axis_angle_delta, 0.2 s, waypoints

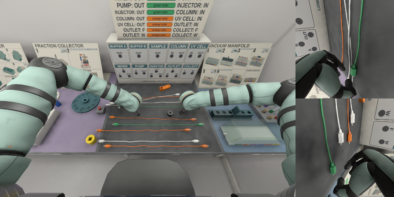R 476 -310 882, -10 -71 -70, 99 -2 -13, 13, tips 14 21 90, 14 58 91, 6 37 62. L 480 181 875, -5 71 -70, -99 5 13, 13, tips 14 -21 90, 15 -57 92, 5 -37 62. Base. Head 0 46. Camera 125 -1 1390, 62 0 -78, 0 -100 0

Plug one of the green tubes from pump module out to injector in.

right position: 0.0 0.2 -1.4; rotation: 0.35 -0.83 0.45 0.1; gripper: 1.4; thumb: 0.0 0.0 0.0; index: 0.0 0.0 0.0; middle: 0.0 0.0 0.0
left position: -0.4 0.1 -1.6; rotation: 0.03 0.06 -1.00 1.0; gripper: 1.4; thumb: 0.0 0.0 0.0; index: 0.0 0.0 0.0; middle: 0.0 0.0 0.0
base: 0.0 0.0 0.0
